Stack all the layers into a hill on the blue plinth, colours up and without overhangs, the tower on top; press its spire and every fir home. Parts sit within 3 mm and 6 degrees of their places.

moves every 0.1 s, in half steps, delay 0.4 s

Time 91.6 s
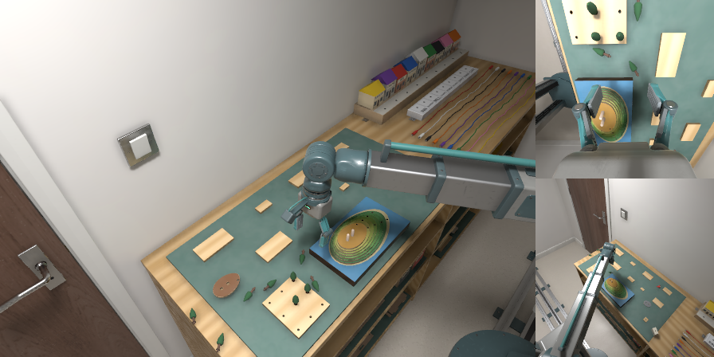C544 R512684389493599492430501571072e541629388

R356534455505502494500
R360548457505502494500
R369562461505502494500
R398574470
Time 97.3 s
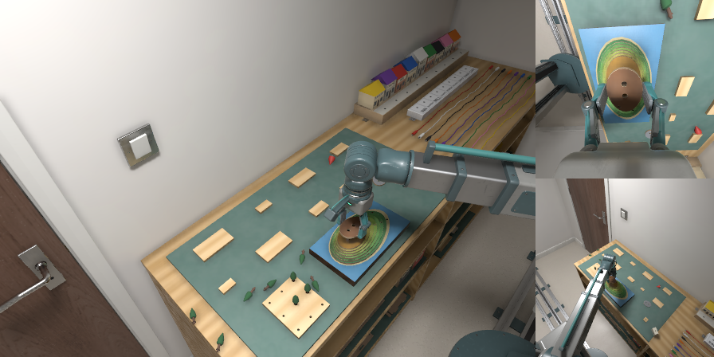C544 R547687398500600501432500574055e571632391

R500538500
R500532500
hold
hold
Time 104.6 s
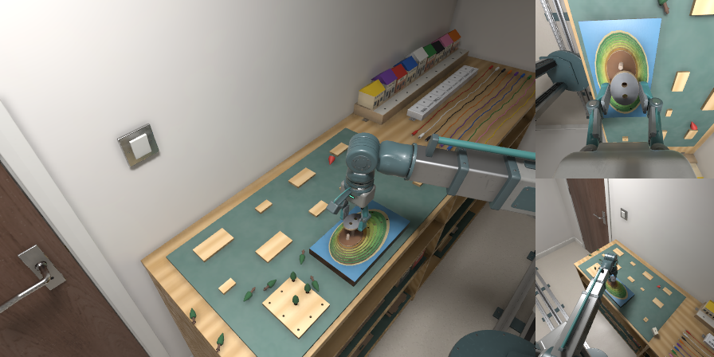C544 R547685398500600501431500573044e570631391

R500508500
R503514501
R503518501502500499500
R500520500
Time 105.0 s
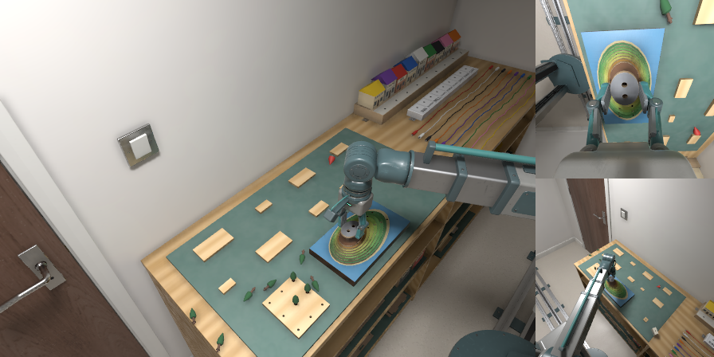C544 R546687397500600500432500573044e570631390

R500526500
R500530500
R501526502
hold
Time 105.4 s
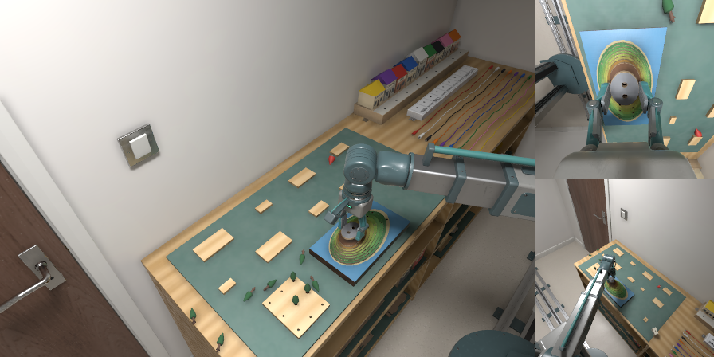C544 R546689397500600501432500573044e570633390

hold
hold
R500500500
hold
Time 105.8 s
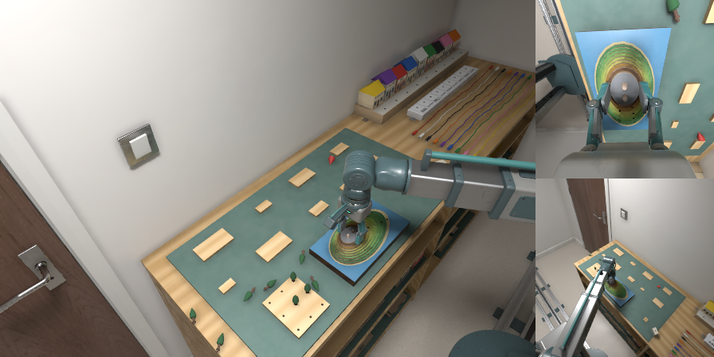C544 R546693397500600501432500573044e570637390

R500500500500500500511
hold
hold
hold
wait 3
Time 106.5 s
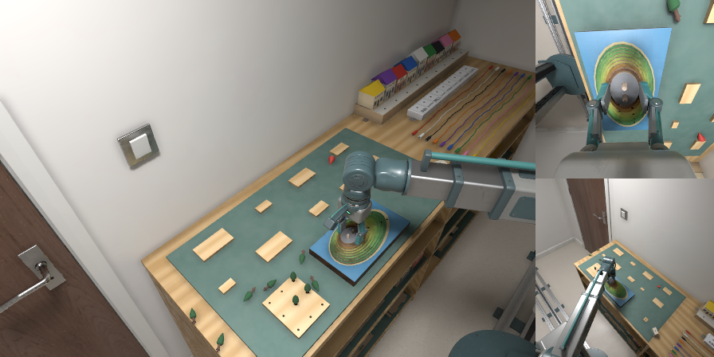C544 R546694397500600501432500573047e570637390

hold
R501474502
R506450505500500500497
R534432528500506500500
R563436554500510500494
R593448580500516500500
R608464596500518500500
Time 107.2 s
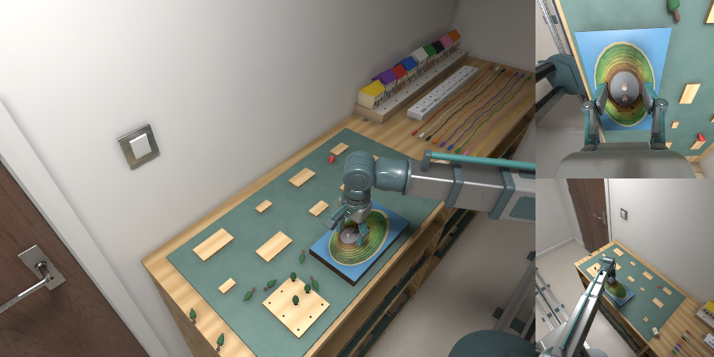C544 R546693397500600501432500573055e570636390

R616476600500518500500
R618484603500516500495
R620490602500516500500
R621496604502516499500
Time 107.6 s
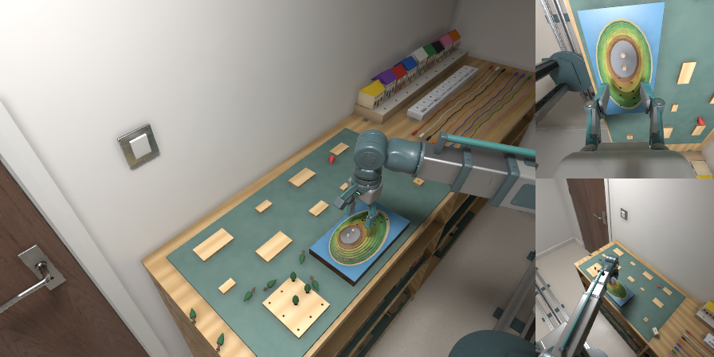C544 R557681407500600501436499577049e583626399

R618500603502516499500
R618504603501516497496
R618506603501516497500
R620510605502516499500
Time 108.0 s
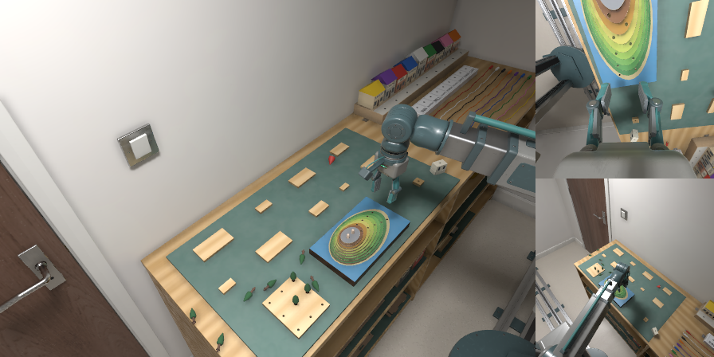C544 R575678422499600500443500582044e597625409

R620514605502516499500
R620518605500516500497
R618524603500516500500
R616528603502516499500
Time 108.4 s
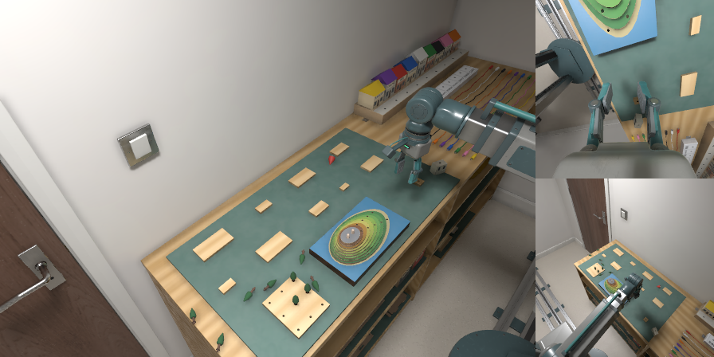C544 R598679441500600500453500588040e618625426

R615538601502516499500
R607548597501516497500
R587560579
R561562555502506499500
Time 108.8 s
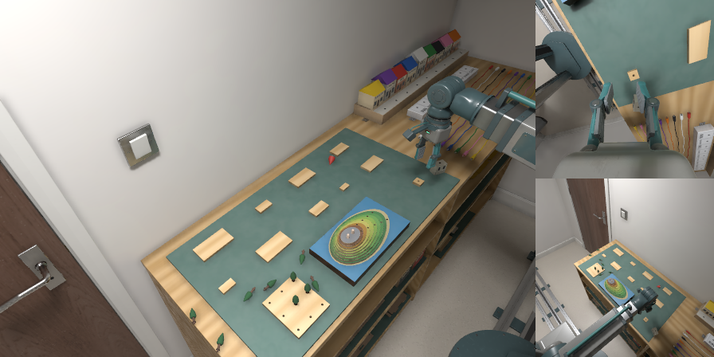C544 R619682459499600499461500592037e635628440

R533548531
R515526514502502499500
hold
hold
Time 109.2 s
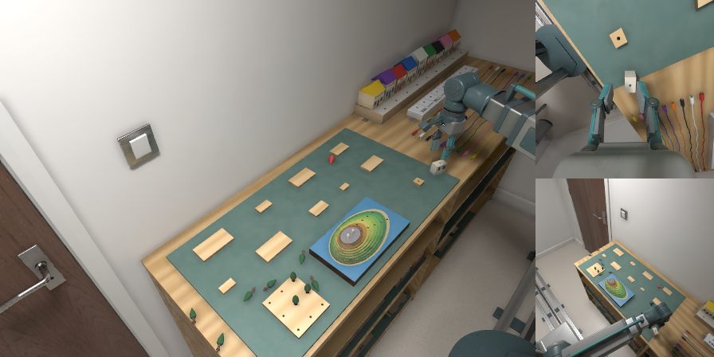C544 R634689473499600499468501595037e645633451

hold
R499520498502500499497
R499538498
R501550497
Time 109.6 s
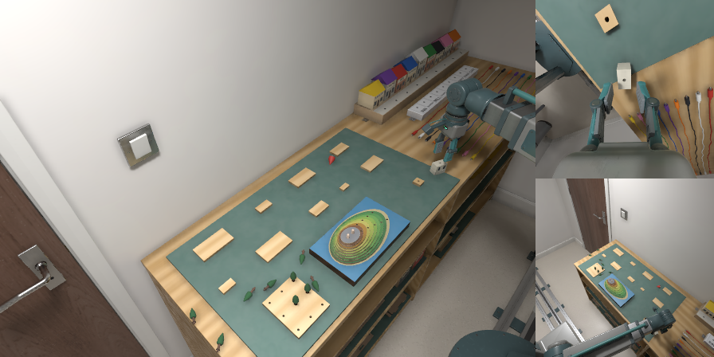C544 R639695477500600500470500595037e648638454

R502548499
R502542499
R500534500
R500522500
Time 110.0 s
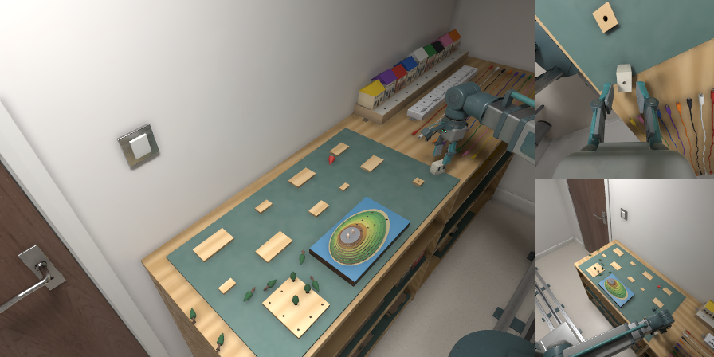C544 R639700476500600501470500595034e648642453

hold
hold
hold
R500502500499498498479
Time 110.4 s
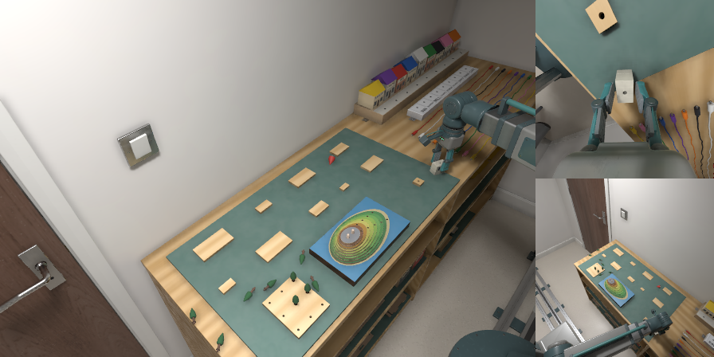C544 R639706476500600500470500595034e648647453

hold
hold
R500500500500500500500
hold
hold
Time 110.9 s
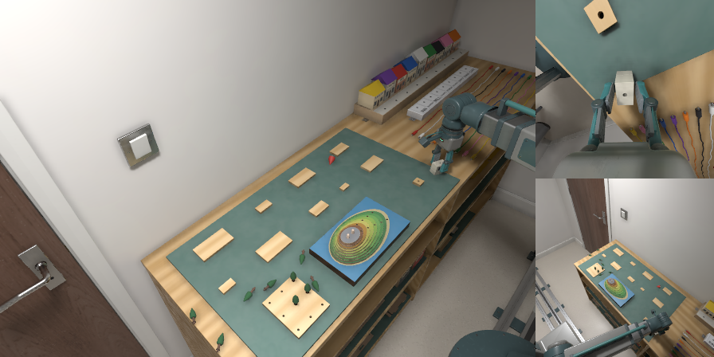C544 R639707476501600500469500595028e648647453

hold
hold
R500472500
R496444498
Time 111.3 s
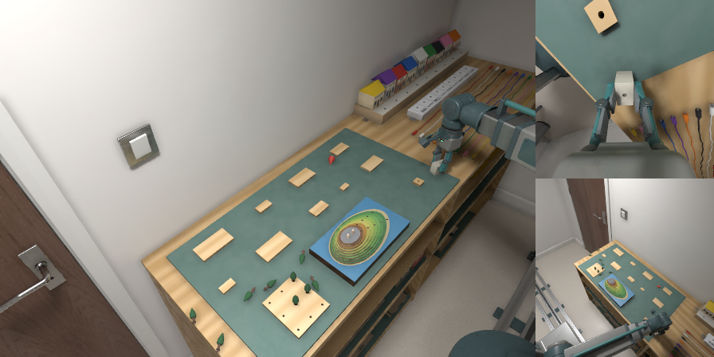C544 R639707476501600500469500595025e648647453

R483408485500498500500
R463390467500494500500
R435390443500488500500
R411404422500484500500
R394424408500484500500
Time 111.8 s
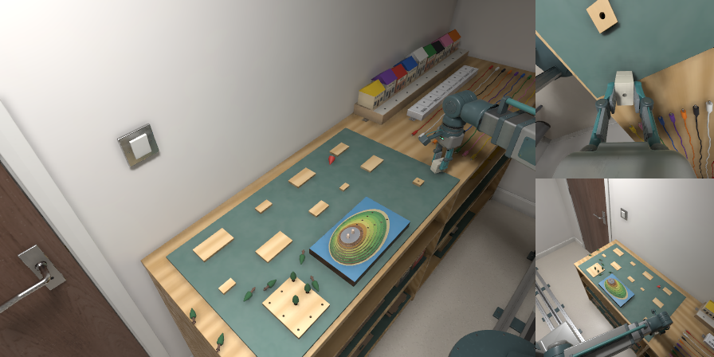C544 R639701476501600500469500595025e647641453

R384440400500484500500
R379454396498482501500
R377462393498482501500
R375472391498482501500
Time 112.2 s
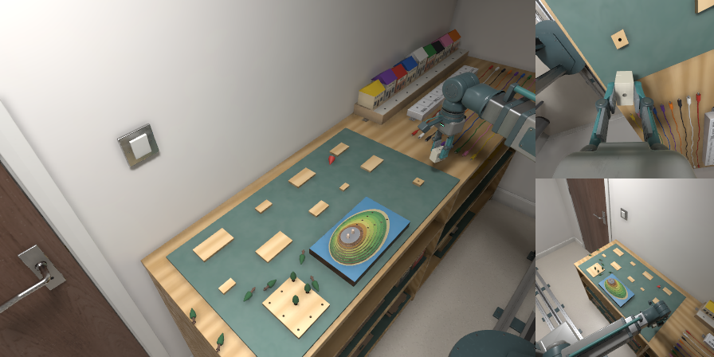C544 R630685469501600501464500593025e641630446

R374478390498482501500
R372484389498482501500
R372488389498484501500
R372494389498484501500
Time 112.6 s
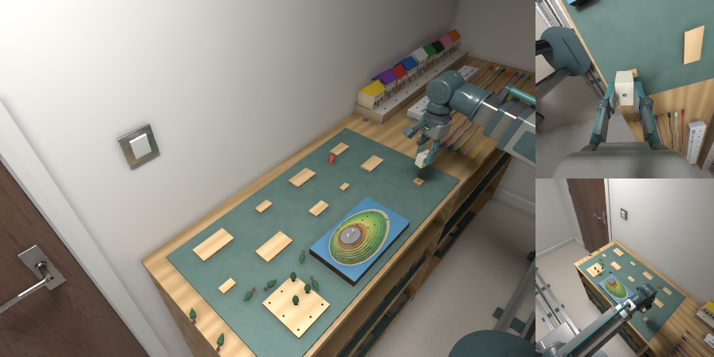C544 R607675449501600501454500589025e620621428

R372500389498484501500
R373506391498482501500
R373512391498482501500
R374522390498484501500
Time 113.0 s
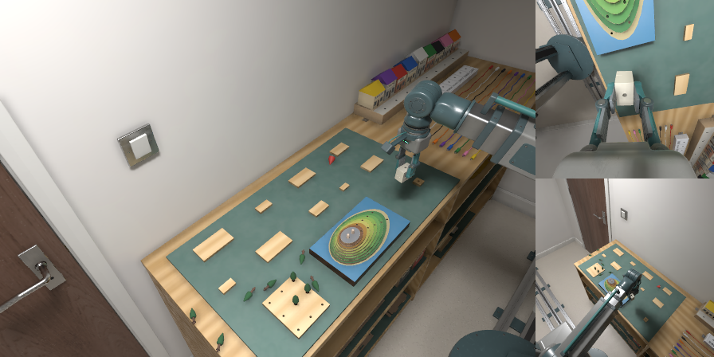C544 R588672433501600501446500584025e607620418

R379532396498484501500
R400544413498488501500
R426548437498492501500
R458538463
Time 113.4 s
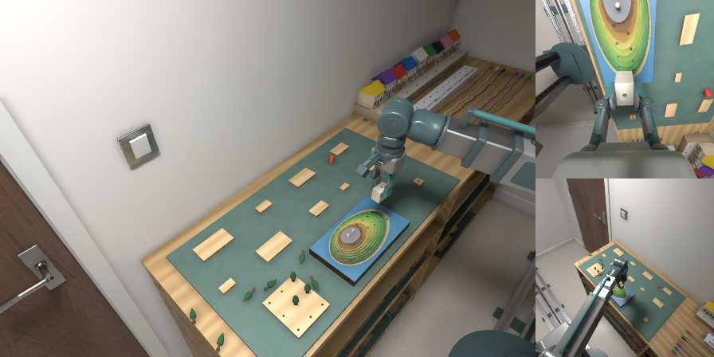C544 R564673413501600501437500577025e583620400

hold
hold
R499502498
hold
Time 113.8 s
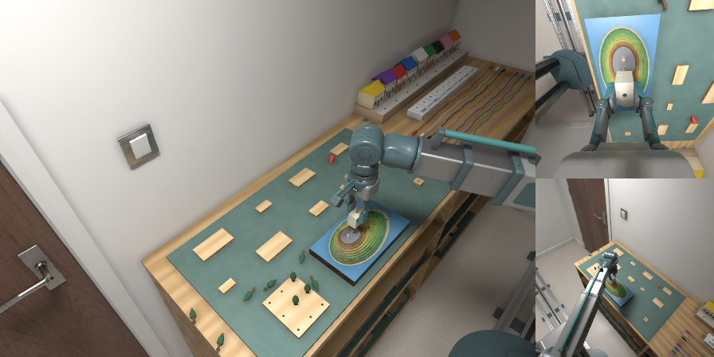C544 R548680399501600501432500573025e570626391

hold
R500506500501498502500
R502512499
R502518499
R502518499
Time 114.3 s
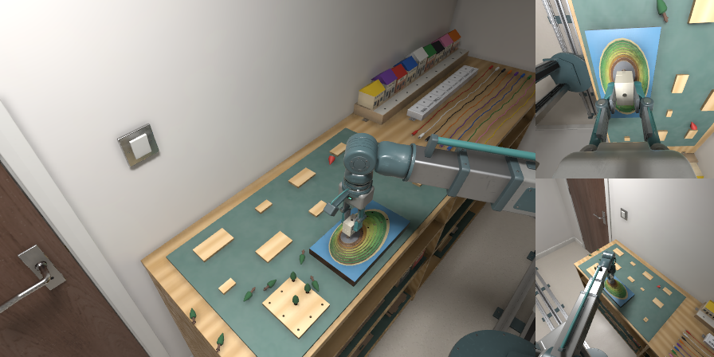C544 R546681397501600500432500573025e570627390

R500520500
R500522500
hold
R500510500
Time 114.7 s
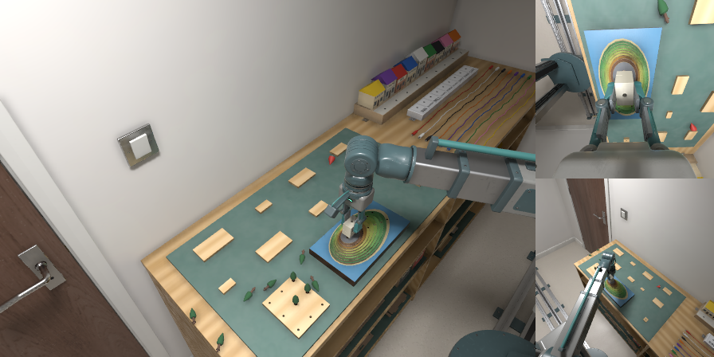C544 R546683397500600501431499572025e570628390

hold
hold
R500502500500500500510
hold
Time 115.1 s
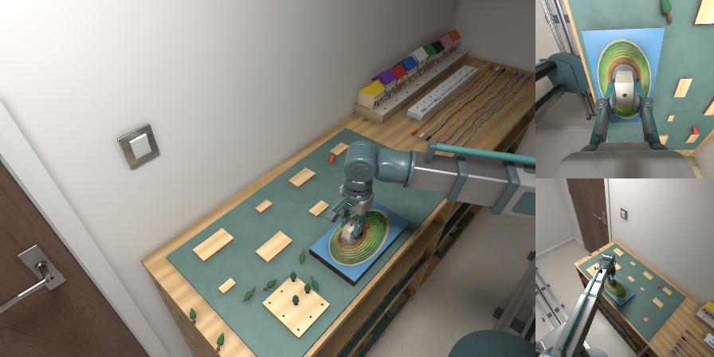C544 R546687397500600501431499572025e570631390

hold
hold
hold
hold
hold
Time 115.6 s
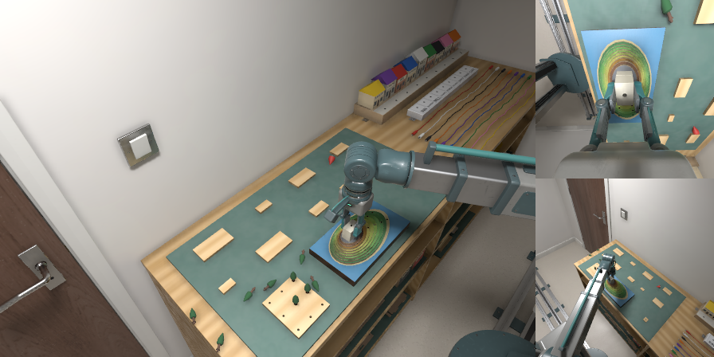C544 R546687397500600501431499572027e570631390

hold
R499472503
R500448507501506502500
R500436529503528505500
R500444553506556508500
R500458578508578512500
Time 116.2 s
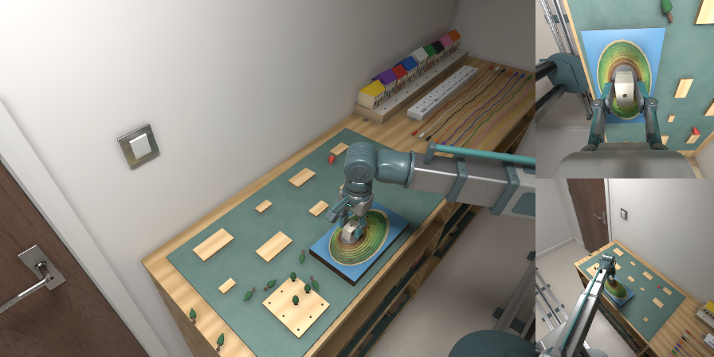C544 R546687397500600501431499572035e570631390

R498472593507588514500
R498484600507590514500
R500490607509590513500
R499496609509590513500
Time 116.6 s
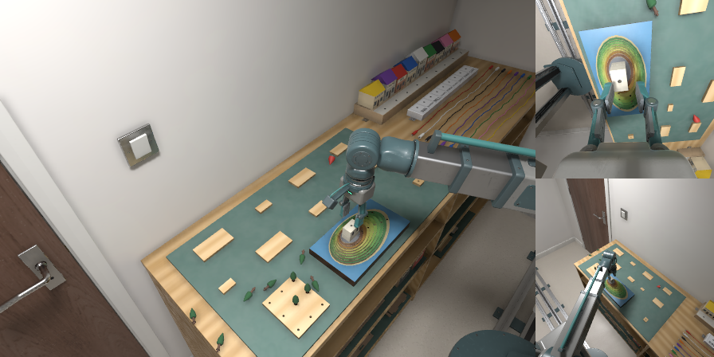C544 R546677403497600503447496584035e572623394

R500500611509590513500
R500506614509592513500
R500508614509592513503
R501512615511590512500
